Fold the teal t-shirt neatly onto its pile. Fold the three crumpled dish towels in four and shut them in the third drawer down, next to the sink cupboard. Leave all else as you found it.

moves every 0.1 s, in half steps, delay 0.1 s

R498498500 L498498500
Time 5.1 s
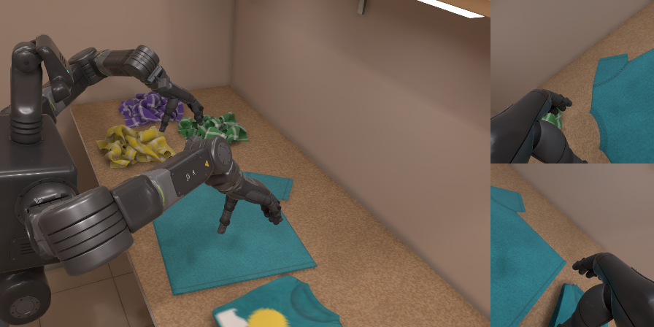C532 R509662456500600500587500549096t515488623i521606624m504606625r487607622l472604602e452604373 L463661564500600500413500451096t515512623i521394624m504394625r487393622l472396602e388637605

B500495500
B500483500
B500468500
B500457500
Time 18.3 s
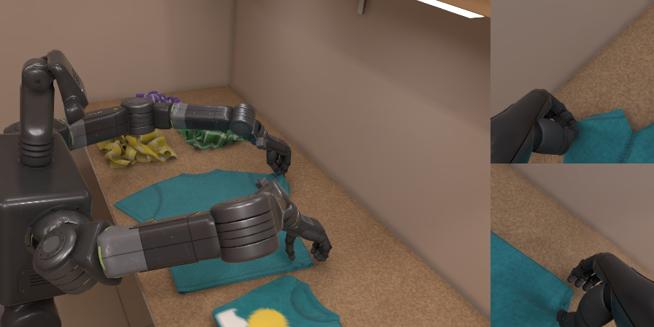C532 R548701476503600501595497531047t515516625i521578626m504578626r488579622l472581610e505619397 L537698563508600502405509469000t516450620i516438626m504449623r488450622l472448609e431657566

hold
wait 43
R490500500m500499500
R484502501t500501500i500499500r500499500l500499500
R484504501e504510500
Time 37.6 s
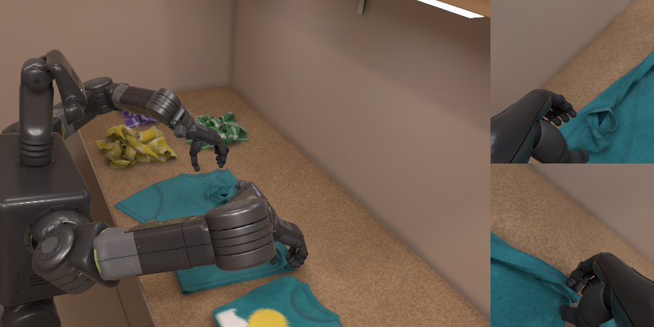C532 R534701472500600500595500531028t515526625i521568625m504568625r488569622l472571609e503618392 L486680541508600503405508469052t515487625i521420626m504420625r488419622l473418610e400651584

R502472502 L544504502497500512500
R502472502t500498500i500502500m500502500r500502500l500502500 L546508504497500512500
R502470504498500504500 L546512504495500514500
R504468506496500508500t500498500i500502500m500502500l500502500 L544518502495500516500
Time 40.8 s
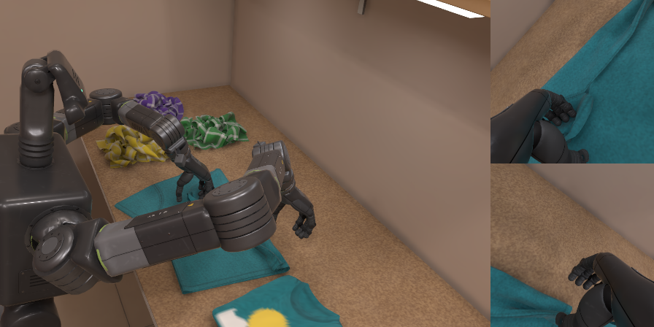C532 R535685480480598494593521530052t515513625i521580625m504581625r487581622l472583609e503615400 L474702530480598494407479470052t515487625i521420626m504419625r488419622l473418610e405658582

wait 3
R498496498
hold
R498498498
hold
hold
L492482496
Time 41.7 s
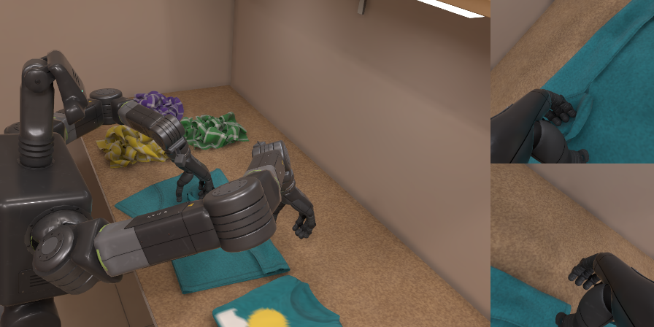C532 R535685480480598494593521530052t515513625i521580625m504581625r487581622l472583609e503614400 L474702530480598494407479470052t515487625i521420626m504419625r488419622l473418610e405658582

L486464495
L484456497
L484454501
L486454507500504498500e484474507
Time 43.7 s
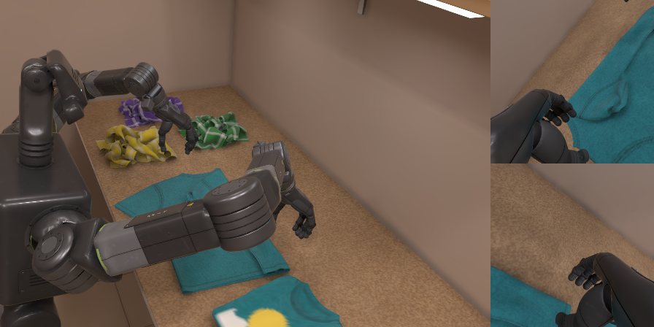C532 R535685480480598494593521530052t515513625i521580625m504581625r487581622l472583609e503614400 L461674551491600499401491486052t515487625i521420626m504419625r488419622l473418610e378649588

L522516463500504498500t500496500i500502500m500501500r500503500l500502500
L524518461500504496500t501489498i500505499m500503499r500505500l500505500e530502499
L524524461500504496500t500497500i500504500m500504500l500503500
L522528461502504494500t500493499i500505500m500503500r500505500l500505500
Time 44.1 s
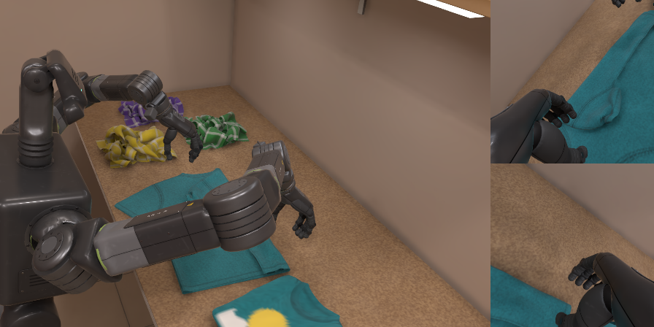C532 R535685480480598494593521530052t515513625i521580625m504581625r487581622l472583609e503614400 L465677544493600499401493489043t515480624i521423625m504422625r488423622l473421610e384650588

L520534463502504494500t500501500i500501500r500502500l500500499
L520538465500504494500t500497500i500505500m500505500r500505500l500503500
L517538471500506494500l500504500
L511538475t500497500i500504500m500505500r500504500l500505500
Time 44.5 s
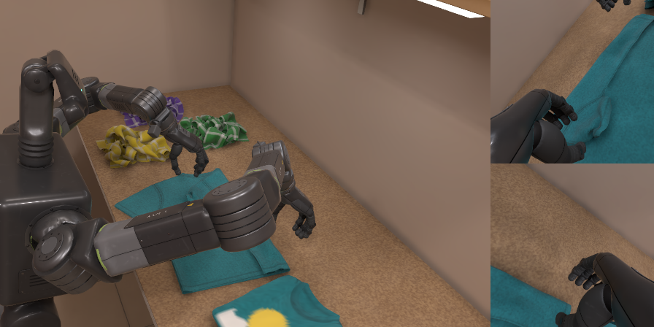C532 R535685480480598494593521530052t515513625i521580625m504581625r487581622l472583609e503614400 L471685536497600500400497492035t515477624i521428625m504426625r488428622l473424609e391653587

L507536482500504496500t500499500i500501500m500501500l500504500
L505534488t501490498i500505499m500502499
L502534492t500499500i500501500m500501500
L502530494t500493498i500505499m500503499
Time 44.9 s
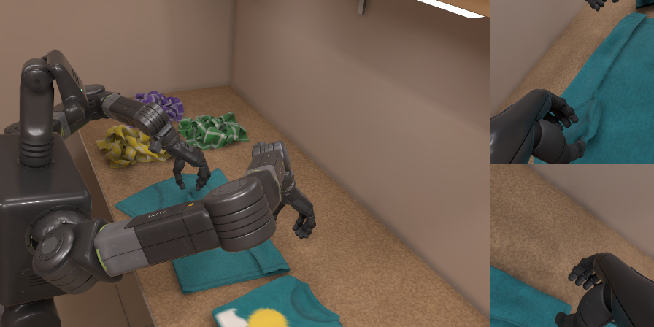C532 R535685480480598494593521530052t515513625i521580625m504581625r487581622l472583609e503614400 L473693532500600500400500495026t516472624i521432625m504431625r488432622l473430609e393658586

L500518496t499504501i500499500m500501500
Lt500499500i500501500
Lt499505502i500497501m500500501
Lt500503501
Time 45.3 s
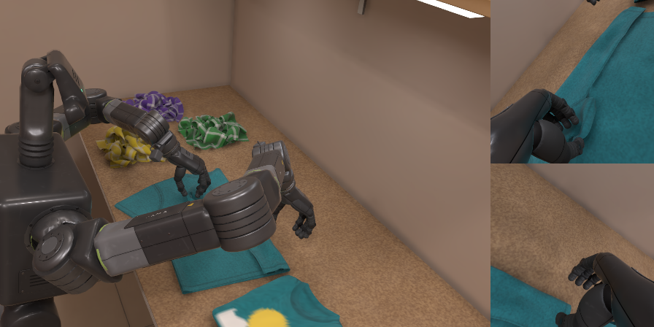C532 R535685480480598494593521530052t515513625i521580625m504581625r487581622l472583609e503614400 L473698531500600500400500495024t515472624i521433625m504432625r488432622l473430609e393660586

hold
hold
L500496500
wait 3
L498504498502500498500
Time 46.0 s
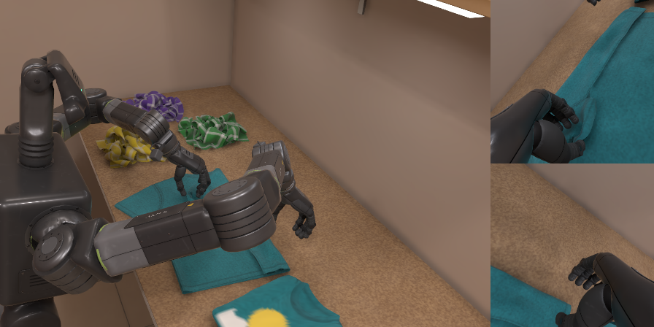C532 R535685480480598494593521530052t515513625i521580625m504581625r487581622l472583609e503614400 L473698531500600500400500495026t515474625i521433626m504433625r488432622l473430609e393660586

L494512498502500496500
L492518498500500494500
L492520498500500494500
L492518500500500496500
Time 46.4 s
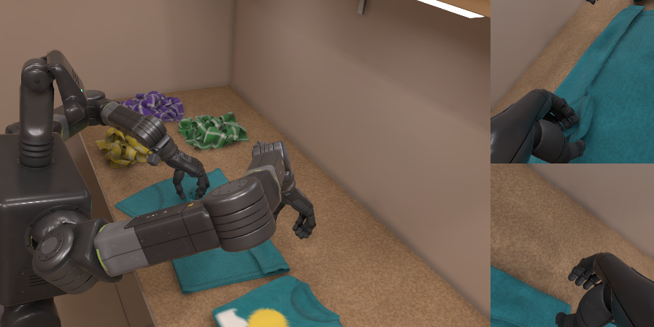C532 R535685480480598494593521530052t515513625i521580625m504581625r487581622l472583609e503614400 L473701531503600500400503495026t515474625i521433626m504433625r488432622l473430609e391662586

L494514498500500496500
hold
hold
L498498500
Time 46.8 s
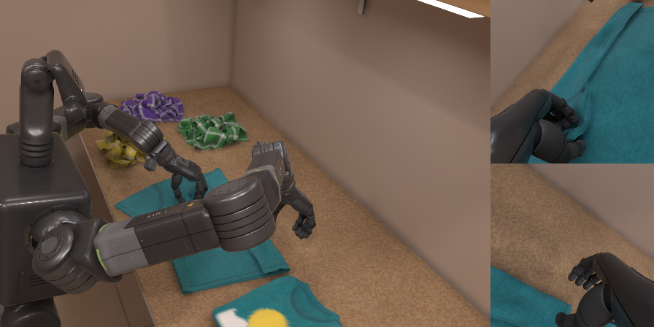C532 R535685480480598494593521530052t515513625i521580625m504581625r487581622l472583609e503614400 L472703531505600500400505495026t515474625i521433626m504433625r488432622l473430609e389664586

Lt500497500i500501500r500505500l500505500
Lt500493498i500504499m500502499r500506500l500506500
Lt500498500i500501500m500501500r500503500l500503500
Lt500495499i500503500m500502500r500503500l500503500
Lt501492498i500504499m500502500
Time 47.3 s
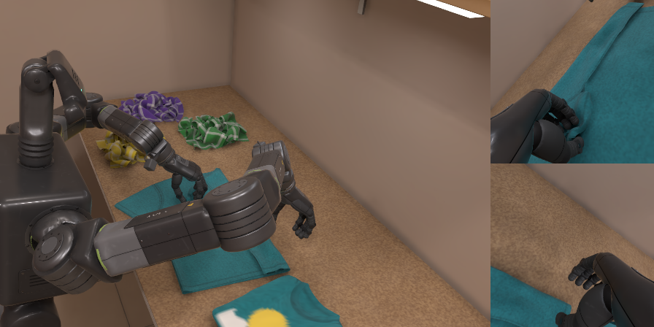C532 R535685480480598494593521530052t515513625i521580625m504581625r487581622l472583609e503614400 L472704531505600500400505495020t515469624i521435625m504434625r488437622l473435609e389664586

Lt501489497i500506498m500504499r500503500
Lt501490497i500506498m500504499l500502500
Lr500502500
Lm500502500l500502500
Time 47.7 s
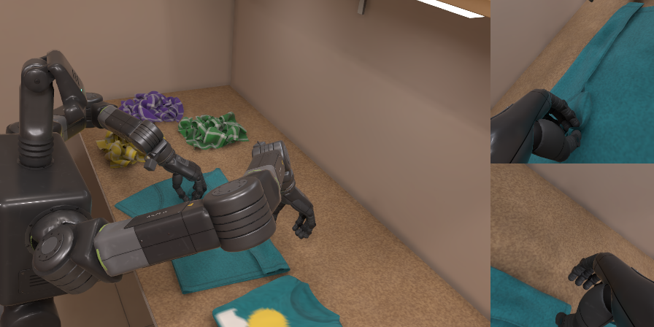C532 R535685480480598494593521530052t515513625i521580625m504581625r487581622l472583609e503614400 L472704531505600500400505495003t516458621i521441623m504438624r488440622l472438609e389664586

Lt500498500i500502500m500502500r500502500l500502500
hold
Lt500497500i500503500r500502500
Lt500496499m500502500r500502500l500502500
Li499504499
Lt500495499i499505499m500503500r500502499l500502500
hold
Lm500502499r500502500l500502500
Lt500494497i500506498m500503499r500503500l500502500
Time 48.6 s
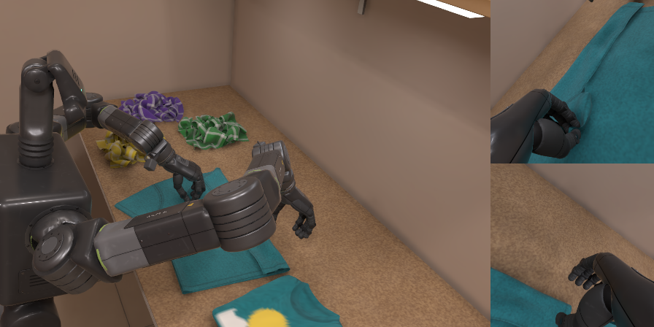C532 R535685480480598494593521530052t515513625i521580625m504581625r487581622l472583609e503614400 L472703531505600500400505495000t516456622i520442625m504442625r488444621l472442609e389664586

Li500507498l500502500
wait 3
Lt501493498
hold
L500492500500498498500
L498482504502496494500e496488502
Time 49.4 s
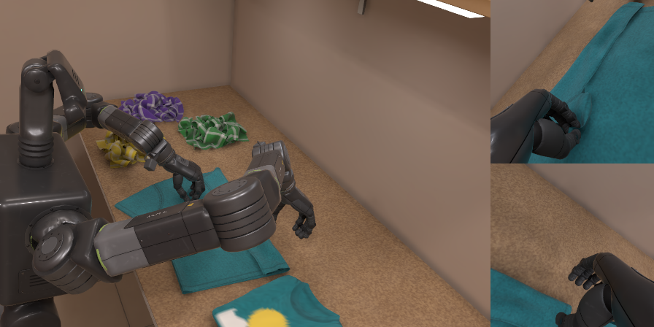C532 R535685480480598494593521530052t515513625i521580625m504581625r487581622l472583609e503614400 L472704531505600500400505495000t516457622i521443625m504444624r488447621l472444609e389664586

L498472506502492492500t500493498l500501500
L500466506502490490500
L502464508502490490500
L505460512501488488500t501492497m500502499r500501500
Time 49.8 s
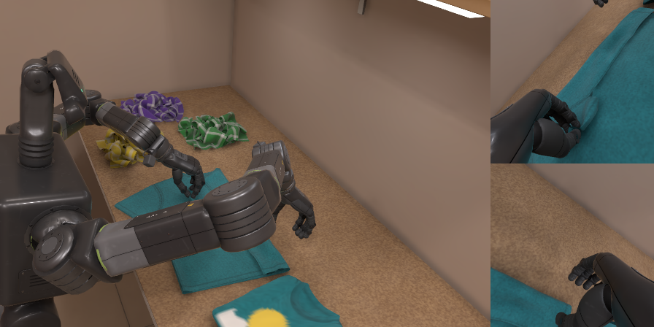C532 R535685480480598494593521530052t515513625i521580625m504581625r487581622l472583609e503615400 L472699533511599501401511490000t516456622i521443625m504444624r488447621l472445609e388662587

L509458514501488488500
L513456515502488492500
L517456517502488492500
L521458519502488494500
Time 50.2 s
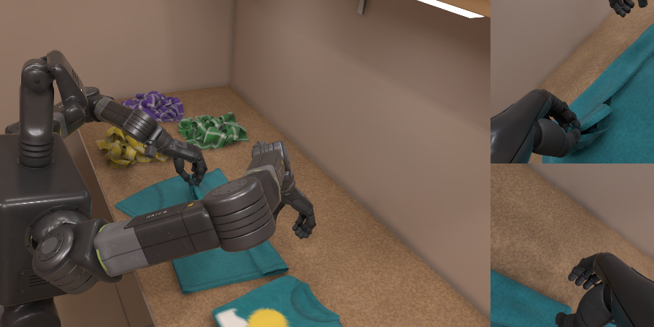C532 R535685480480598494593521530052t515513625i521580625m504581625r487581622l472583609e503615400 L475690536518598504404519481000t516456622i521443625m504444624r488448621l472445609e388660587

L523460519502490494500
L523464517504492494500
L523468517502492494500
L523470515502492496500e514484499
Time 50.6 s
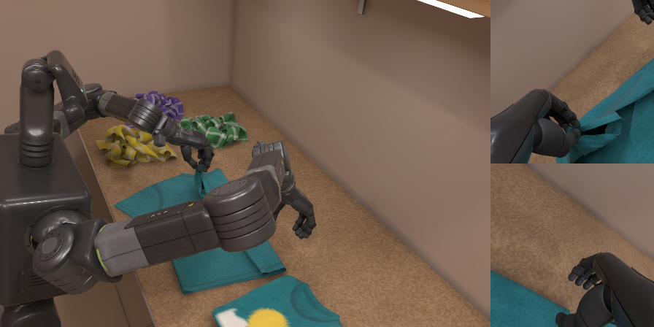C532 R535685480480598494593521530052t515513625i521580625m504581625r487581622l472583609e503615400 L480681540522597507406523474000t516456622i521443625m504444624r488448621l472445609e392657587

L517478513502494496500
hold
hold
L498498498
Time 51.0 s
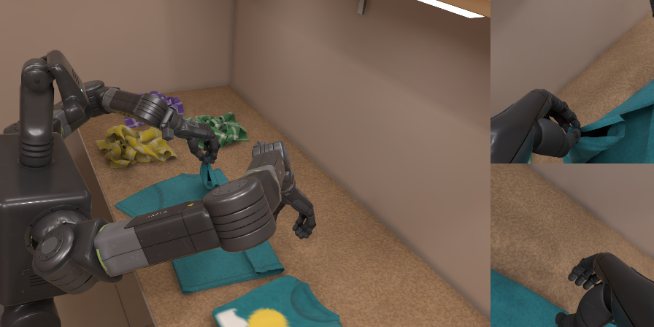C532 R535685480480598494593521530052t515513625i521580625m504581625r487581622l472583609e503614400 L484677543525597508408526470000t516456622i521443625m504444624r488448621l472445609e393655586

hold
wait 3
L510484504500500502500
L522472509
L533466512498500502500
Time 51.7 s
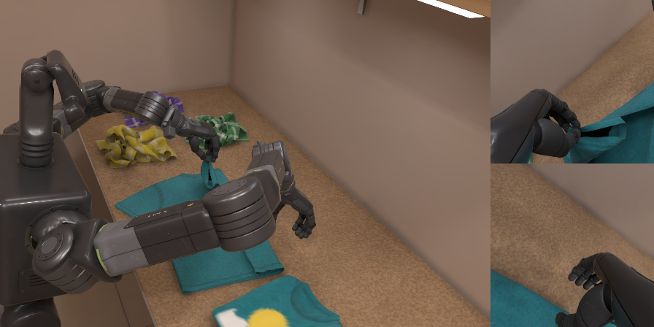C532 R535685480480598494593521530052t515513625i521580625m504581625r487581622l472583609e503614400 L485675544524597508408525470000t516456622i521443625m504444624r488448621l472445609e394654586

L539468514498500504500
L545470516498500504500
L547474518498500504500
L551482520498500504500
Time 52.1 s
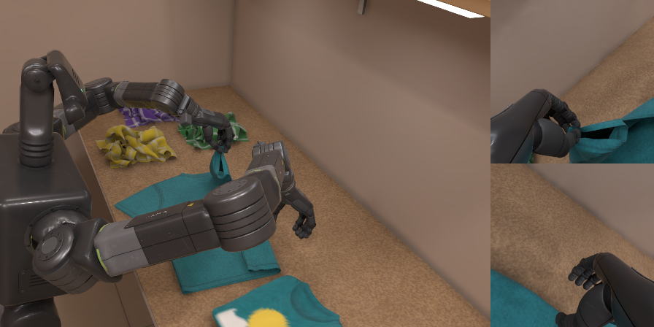C532 R535685480480598494593521530052t515513625i521580625m504581625r487581622l472583609e503614400 L493670547521597507407522470000t516456622i521443625m504444624r488448621l472445609e401651584

L553492519498500506500
L551498520500500506500
L545500516500500506500e533490484
L539500514498500504500
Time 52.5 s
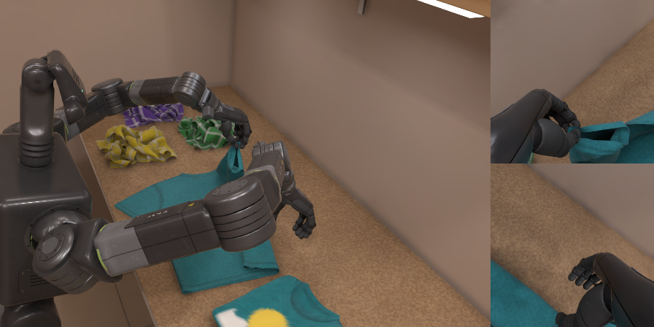C532 R535685480480598494593521530052t515513625i521580625m504581625r487581622l472583609e503614400 L505668551516599506406517470000t516456622i521443625m504444624r488448621l472445609e409650581

L535502512498500504500
L518502507
hold
L498496500
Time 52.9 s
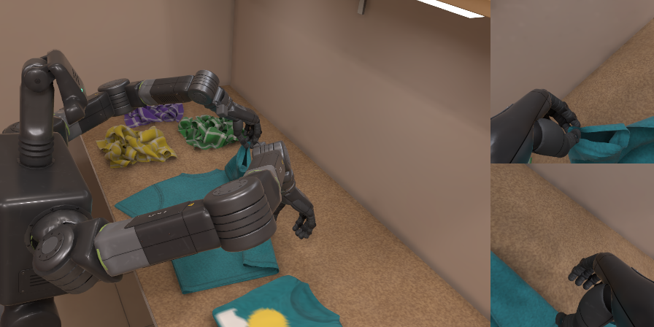C532 R535685480480598494593521530052t515513625i521580625m504581625r487581622l472583609e503614400 L512669554513599504406513470000t516456622i521443625m504444624r488448621l472445609e415649578

hold
hold
hold
hold
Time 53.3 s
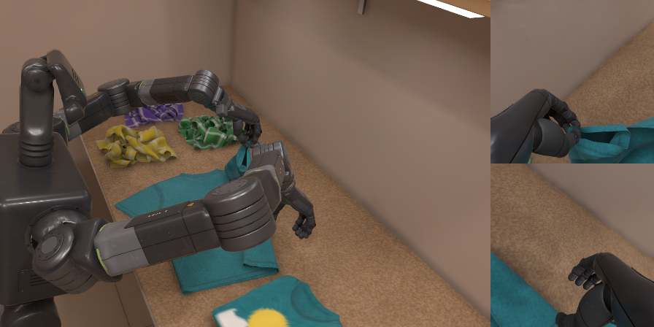C532 R535685480480598494593521530052t515513625i521580625m504581625r487581622l472583609e503614400 L512669554513599504406514470000t516456622i521443625m504444624r488448621l472445609e415649578

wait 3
L482500493502500494500
L465500486504500490500
L457502484503500488500i500508497
L455504482503500488500
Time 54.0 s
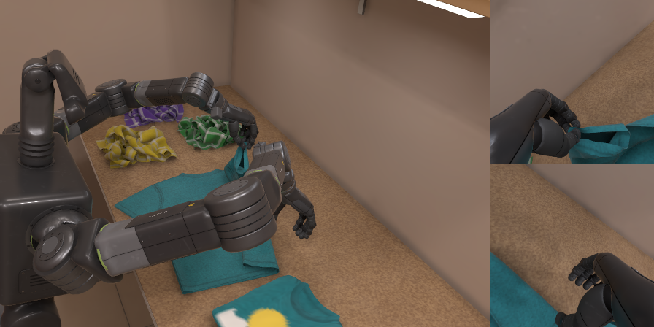C532 R535685480480598494593521530052t515513625i521580625m504581625r487581622l472583609e503614400 L509669552517598506406518470000t516456622i521443625m504444624r488448621l472445609e411650580

L453510482503500488500
L451514482505500488500
L449516480505500486500e457512514
L447520479503500486500
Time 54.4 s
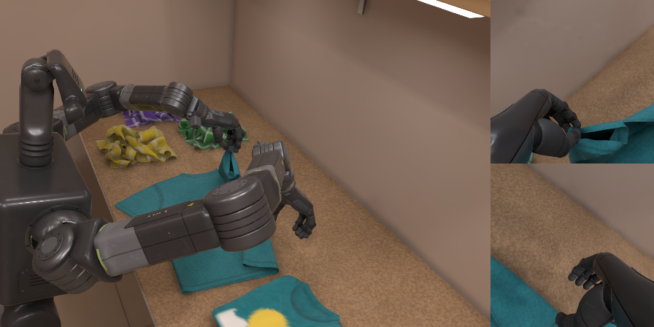C532 R535685480480598494593521530052t515513625i521580625m504581625r487581622l472583609e503614400 L499671549527596509409528471000t516456622i522443625m504444624r488448621l472445609e402654584

L445528479503500488500
L445536481503500488500
L447544481503500488500
L451546482503500488500
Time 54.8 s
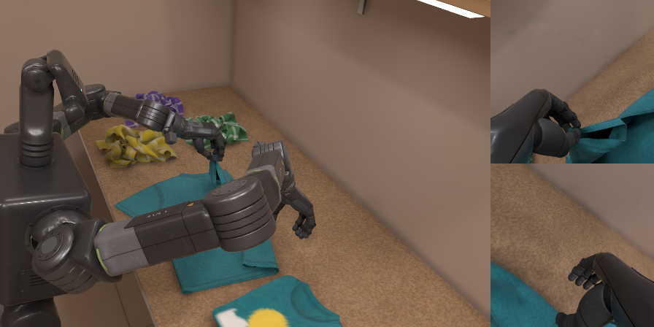C532 R535685480480598494593521530052t515513625i521580625m504581625r487581622l472583609e503614400 L488678545537592512412539471000t516456622i522443625m504444624r488448621l472445609e392658586

L453546482504504490500
L459542484504508492500
L463542488502510496500
L467542490500510496500
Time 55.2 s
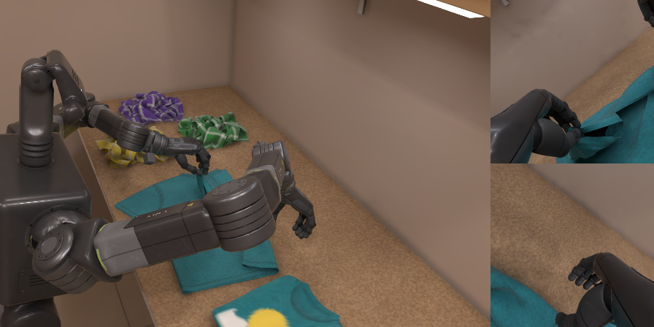C532 R535685480480598494593521530052t515513625i521580625m504581625r487581622l472583609e503614400 L479687542544589513415546474000t516456622i522443625m504444624r488448621l472445609e382665587

L471538489500510496500e458506500
L476536491502510498500
L480534493502510498500
L482532493500508498500
